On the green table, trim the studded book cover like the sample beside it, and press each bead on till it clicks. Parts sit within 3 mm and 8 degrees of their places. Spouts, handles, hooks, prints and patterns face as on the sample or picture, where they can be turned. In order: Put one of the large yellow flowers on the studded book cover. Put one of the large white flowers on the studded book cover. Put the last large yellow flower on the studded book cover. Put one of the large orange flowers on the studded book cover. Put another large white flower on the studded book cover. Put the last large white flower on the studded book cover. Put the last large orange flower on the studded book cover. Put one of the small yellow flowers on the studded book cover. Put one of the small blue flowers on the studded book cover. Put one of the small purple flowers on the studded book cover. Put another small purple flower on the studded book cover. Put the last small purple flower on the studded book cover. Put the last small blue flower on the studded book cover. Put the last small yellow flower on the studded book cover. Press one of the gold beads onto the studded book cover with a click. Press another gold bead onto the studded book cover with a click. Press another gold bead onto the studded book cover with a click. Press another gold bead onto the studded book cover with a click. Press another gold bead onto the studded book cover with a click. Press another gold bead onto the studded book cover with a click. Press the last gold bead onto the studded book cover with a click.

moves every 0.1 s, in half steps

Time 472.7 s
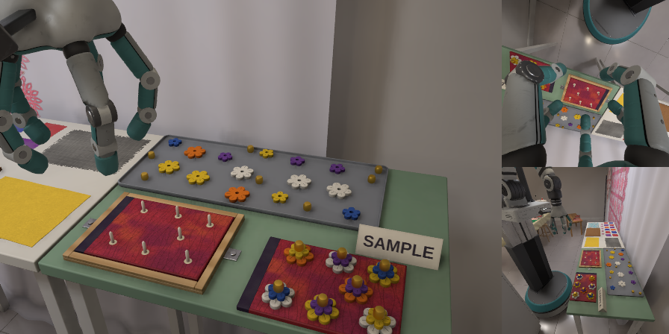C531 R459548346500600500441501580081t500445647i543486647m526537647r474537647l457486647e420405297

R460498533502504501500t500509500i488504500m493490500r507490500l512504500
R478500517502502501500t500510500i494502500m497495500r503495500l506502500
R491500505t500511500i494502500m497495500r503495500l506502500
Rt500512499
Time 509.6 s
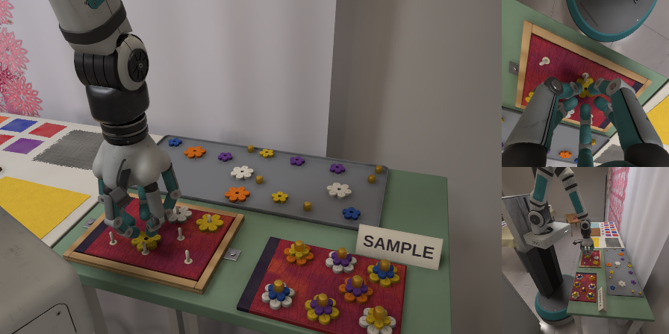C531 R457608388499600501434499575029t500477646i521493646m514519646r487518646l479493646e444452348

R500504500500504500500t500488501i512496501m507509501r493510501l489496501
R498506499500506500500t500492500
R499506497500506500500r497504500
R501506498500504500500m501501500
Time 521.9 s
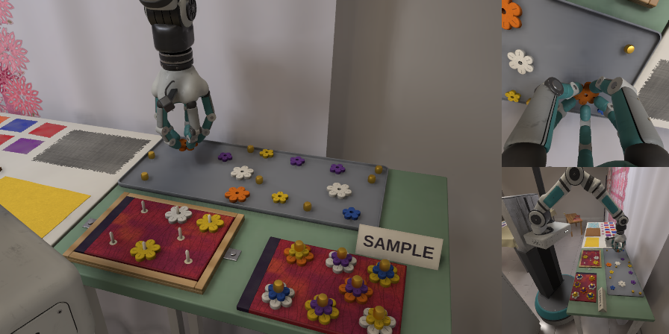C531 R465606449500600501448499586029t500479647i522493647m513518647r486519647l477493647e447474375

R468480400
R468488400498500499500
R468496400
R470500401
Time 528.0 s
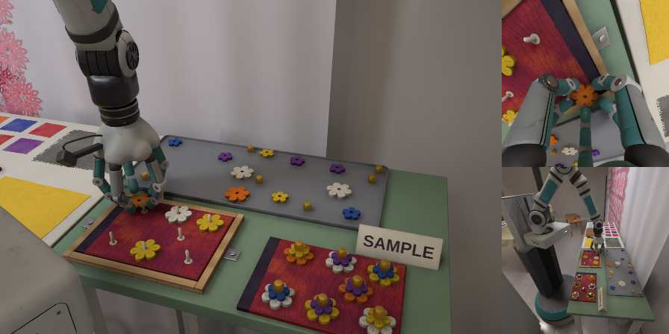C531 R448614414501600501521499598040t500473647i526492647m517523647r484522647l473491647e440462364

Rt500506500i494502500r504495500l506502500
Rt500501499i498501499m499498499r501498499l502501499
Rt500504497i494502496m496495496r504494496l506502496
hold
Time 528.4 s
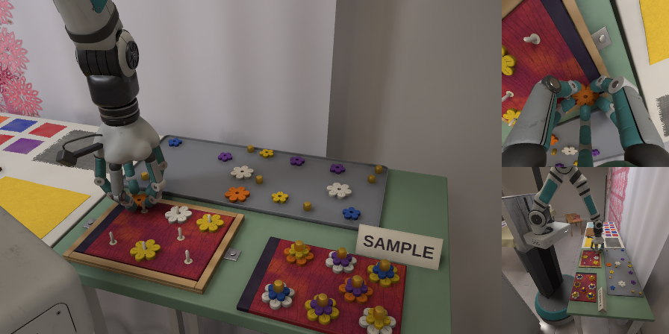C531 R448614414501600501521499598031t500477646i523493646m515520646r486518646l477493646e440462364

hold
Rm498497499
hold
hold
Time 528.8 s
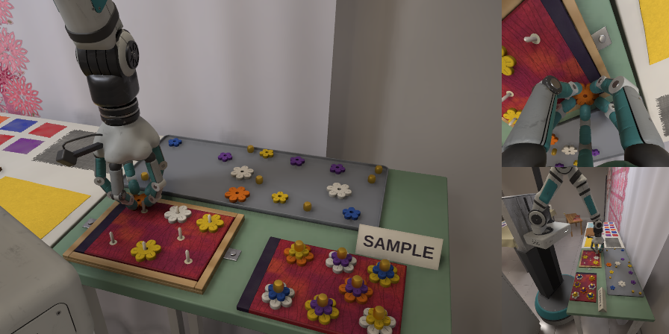C531 R448614414501600501521499598029t500478645i523493646m514519646r487518646l477493646e440462364

R501498498
R501496498
R498494499
R498492499
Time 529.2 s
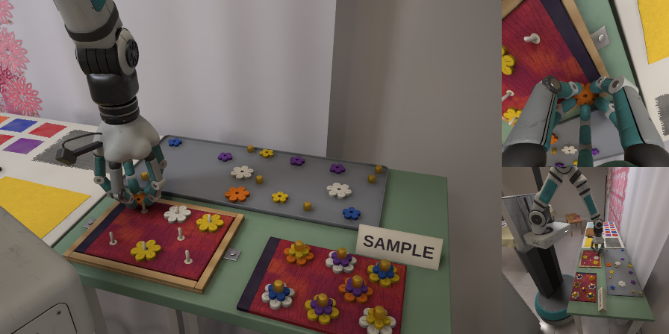C531 R448613414501600501521499598029t500478645i523493646m514519646r487518646l477493646e440462364

R498488499
R500486500
R501484498
R501482498
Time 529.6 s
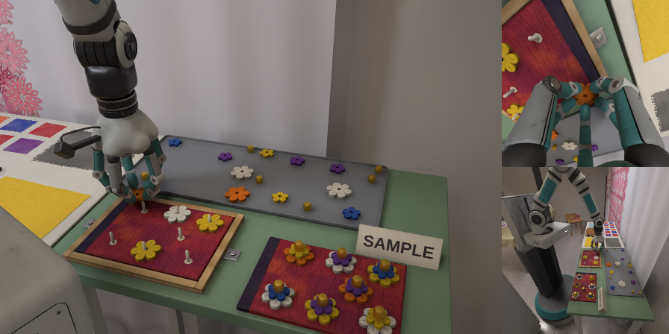C531 R448610414501600501521499598029t500478645i523493646m514519646r487518646l477493646e439460362

R502480496
R502480494
R505484489499500502500
R508488486
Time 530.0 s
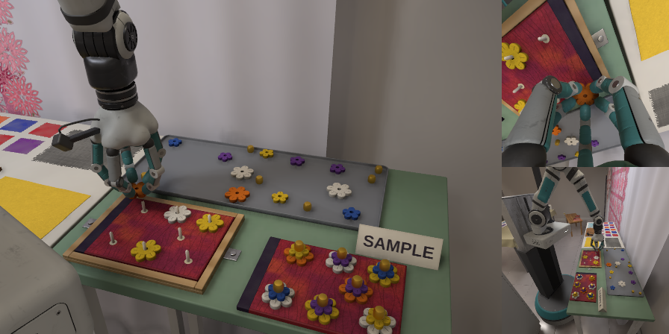C531 R449607413500600501521499598029t500478645i523493646m514519646r487518646l477493646e439458359

R510492482
R508494482
R508498482
R510500482
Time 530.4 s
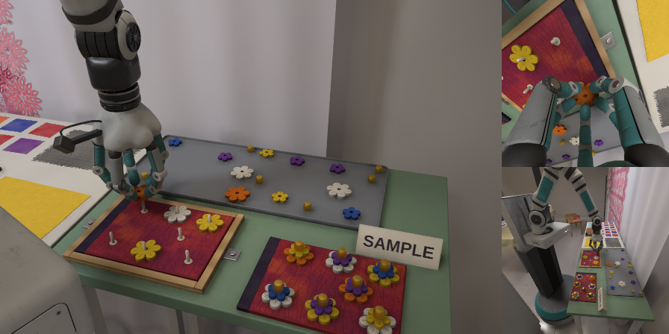C531 R451606409500600501521499598029t500478645i523493646m514519646r487518646l477493646e440457357

R508502486498500499500
R505502489
hold
hold
R501498498
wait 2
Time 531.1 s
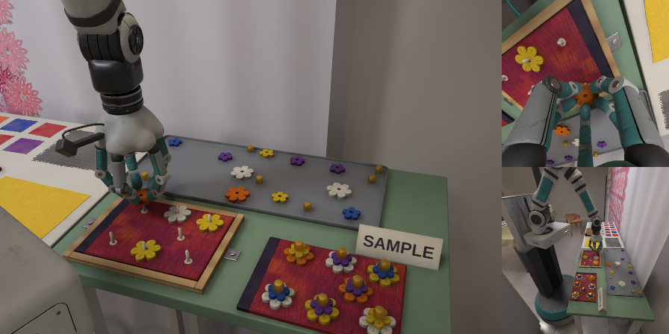C531 R452607408500600500521500598029t500478645i523493646m514519646r487518646l477493646e441457357

R499504497
R499508497
R501508498
R501508498
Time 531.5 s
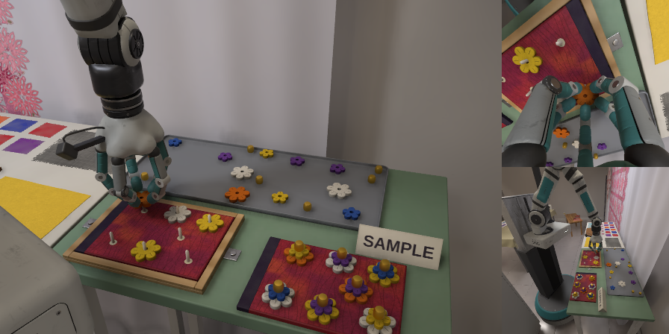C531 R452608408500600500521500598029t500478645i523493646m514519646r487518646l477493646e441457358

R499508497
R499508497
R501508498
R501508498
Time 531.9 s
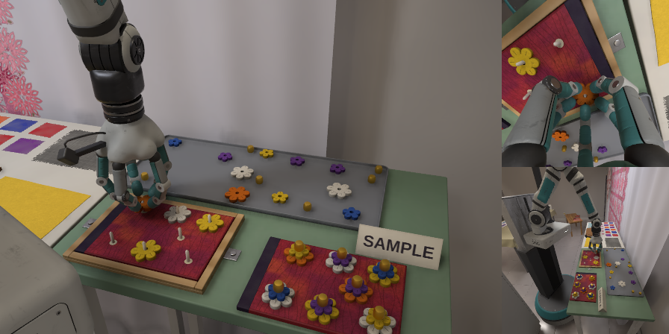C531 R452611408500600500521500598029t500478645i523493646m514519646r487518646l477493646e441459360

R501506498
R501508498
R499508497
R499508497
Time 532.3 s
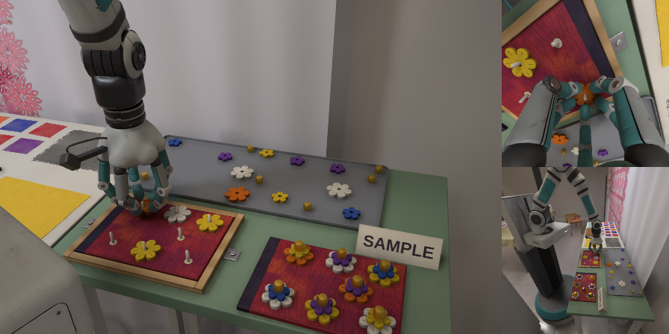C531 R452613408500600499521500598029t500478645i523493646m514519646r487518646l477493646e441460361

hold
hold
hold
hold
Rt500499500i497500499m499499499r501499499l503501499
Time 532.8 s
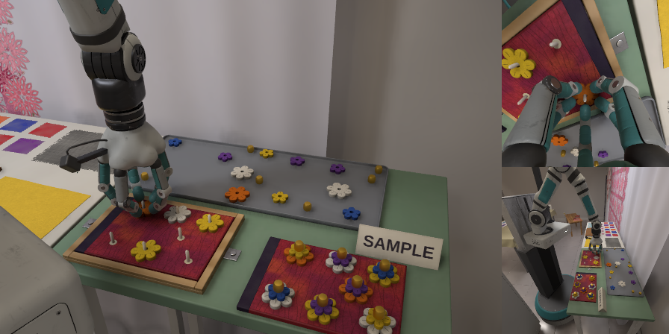C531 R452613408500600500521500598029t500478645i523493646m514519646r487518646l477493646e442460362

Rt500496501i501499500m501502500r498502500l499499500
Rt500494501i504498501m503504501r497505501l496499501
Rl496498501
hold
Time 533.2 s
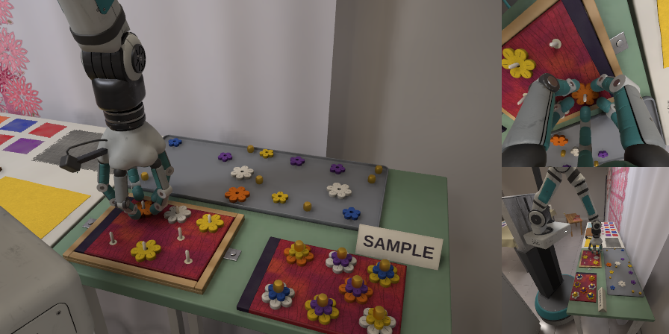C531 R452613408500600500521500598039t500473646i526491647m516522646r484522647l474492647e442460362

R501496498t500498500r498502500
R504484500t500498500i502500500m501502500r498502500l498500500
R511470505m501501500
R527460518t500496500i505499500m503504500r497504500l496499500
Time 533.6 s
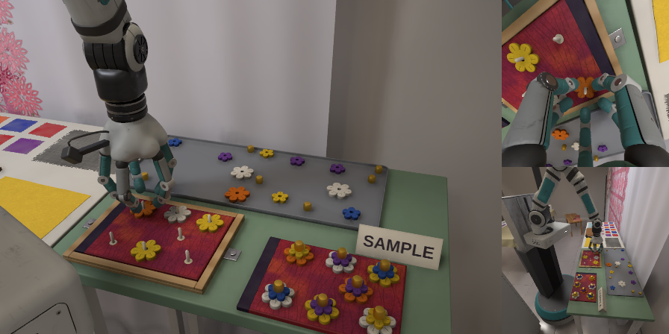C531 R453609409500600500521500598043t500470646i528491647m517524647r483524647l472491647e442459360

R547460533500498500500t500495500i505498500m503504500r497504500l495498500
R566468545500496500500t500496500
R575480553500496500500i502499500
R578492557500496500500
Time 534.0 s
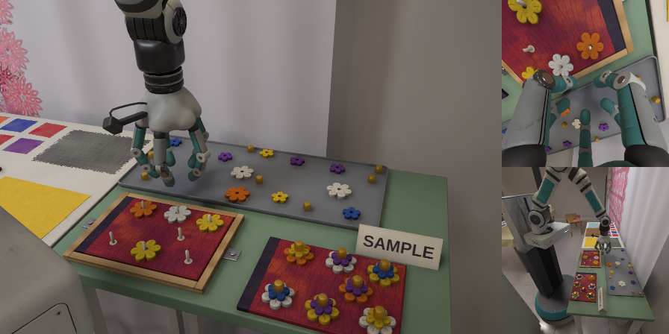C531 R466604419500600500519500598052t500466646i532489647m520527647r480527647l468489647e447460360

R579500555500494500500
R579506555502494501500
R577512554503496499500
R571520549501496498500
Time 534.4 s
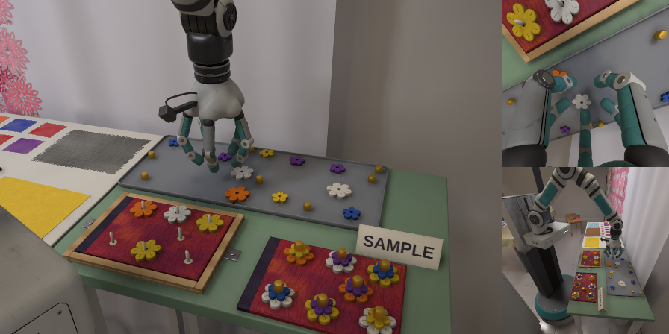C531 R485606433499600500515500599052t500466646i532489647m520527647r480528647l467489647e455468367

R560524543501494498500
R543524531
R525522517
R511512505
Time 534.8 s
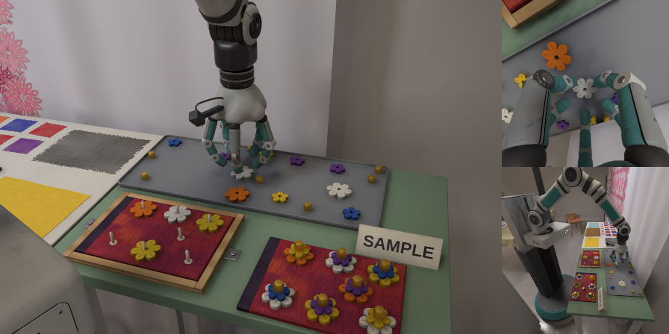C531 R493611439500600500513500599052t500466646i532489647m520527647r480528647l467489647e461477373

R503502499500498500500
hold
hold
R499508497503500499500
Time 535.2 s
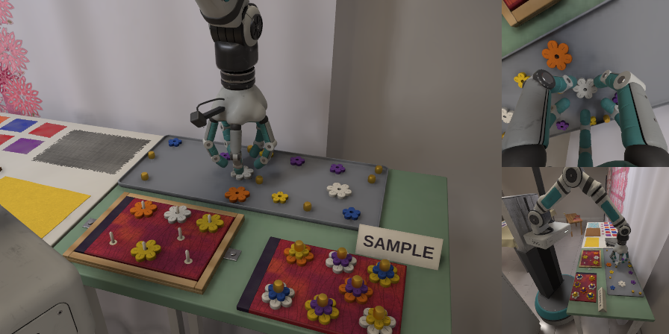C531 R493612439500600500512500599052t500466646i532489647m520527647r480528647l467489647e461478373

R499518497504500500500
R500520496
R502514496
R501510498
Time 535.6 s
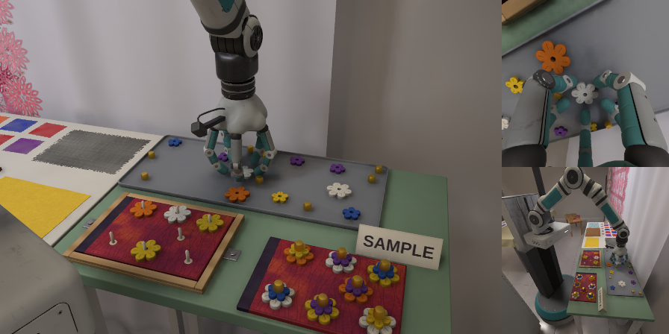C531 R494616439500600501512499599052t500466646i532489647m520527647r480528647l467489647e462479374

R499504497
R499500497
hold
Rt500501500i498501500m499499500r501499500l502501500
Rt500505500i495502500m497496500r503496500l506502500
Rt500508500i492503500m495493500r505493500l509503500
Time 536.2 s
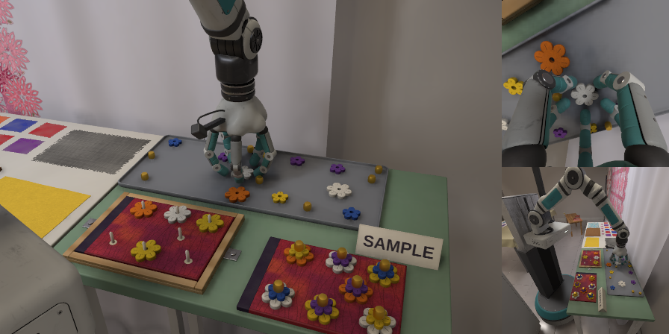C531 R493616439500600501512499599050t500467646i531490647m519527647r481527647l469490647e462480375

Rt500511500i490503500m494491500r507491500l511504500
Rt500506500i494502500m496495500r504495500l503501499
Rt500503499i494502498m497496498r503496498l506502498
Ri495501497l505501497
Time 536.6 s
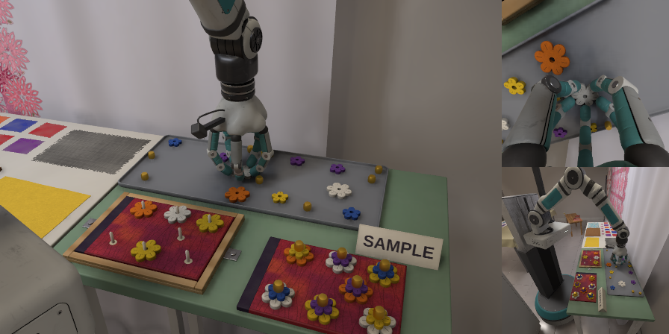C531 R493616439500600501512499599034t500475647i524492647m515521647r485520647l476492647e462480375

Rt500504498i493502497m496495497r504495498l507502498
Rr503496498
hold
hold
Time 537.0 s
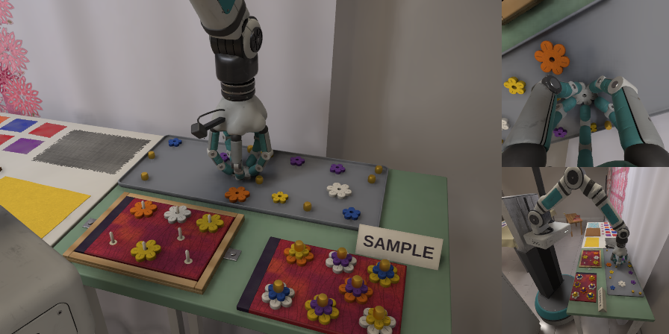C531 R493616439500600501512499599030t500478645i522493646m513519646r486519646l478493647e462480375

hold
R500496496
R500494496
R501490498
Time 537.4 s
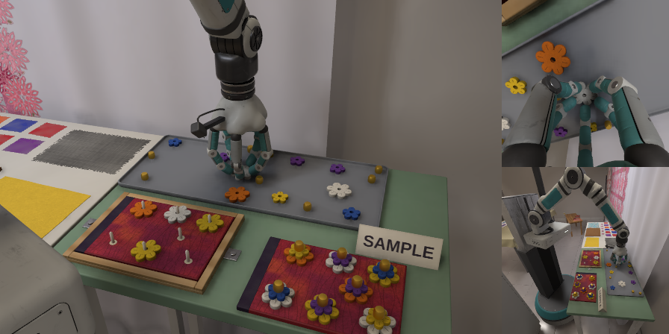C531 R493615439500600501512499599030t500478646i522493647m513519646r486519646l478493647e462479374

R500482496
R496472488
R492462468
R486456446
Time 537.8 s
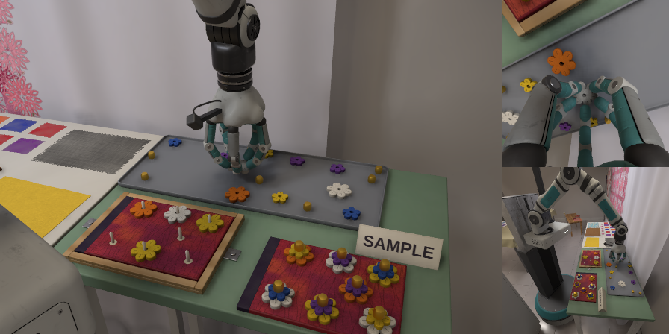C531 R492609434500600501512499599030t500478646i522493647m513519646r486519646l478493647e461474371

R478460423
R473468410
R471478403
R472486401
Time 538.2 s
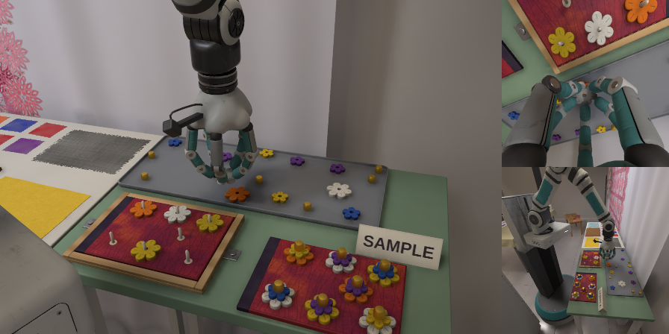C531 R486603415500600502512498599030t500478646i522493647m513519646r486519646l478493647e456462359

R470492401
R470496401497500501500
R470500401
R472504401
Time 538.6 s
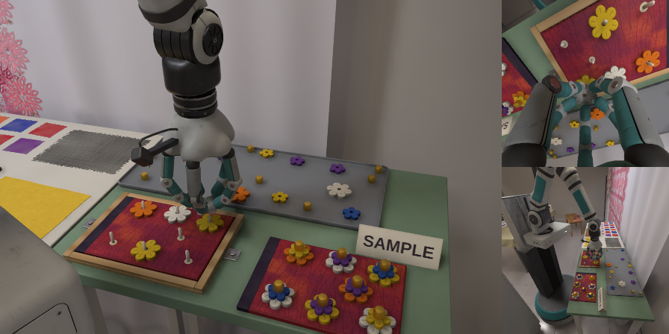C531 R479603393500600501512499599030t500478646i522493647m513519646r486519646l478493647e453454348

R473508409
R476510418
R481514438498500499500
R488514460
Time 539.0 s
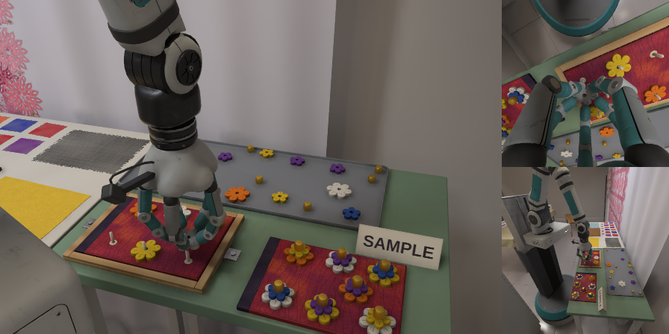C531 R474606378500600501512499599030t500478646i522493647m513519646r486519646l478493647e451451341

R495508481
hold
hold
R501500498
hold
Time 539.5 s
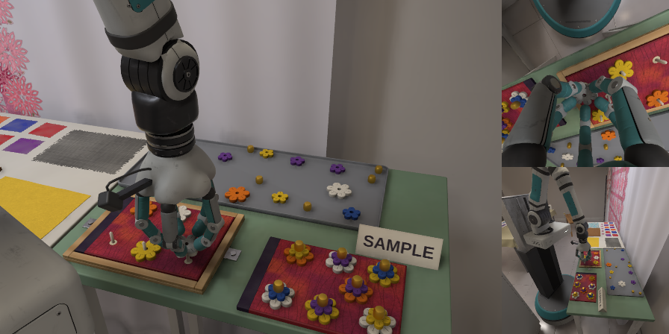C531 R474607377500600500512500599030t500478646i522493647m513519646r486519646l478493647e451451342

R500502500
R498506499
R498508499
R501508498
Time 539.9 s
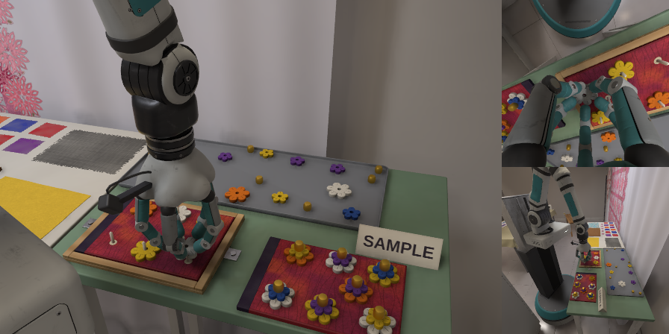C531 R474608377500600500512500599030t500478646i522493647m513519646r486519646l478493647e452452343

R501508498
R501510498
R501510498
R501508498
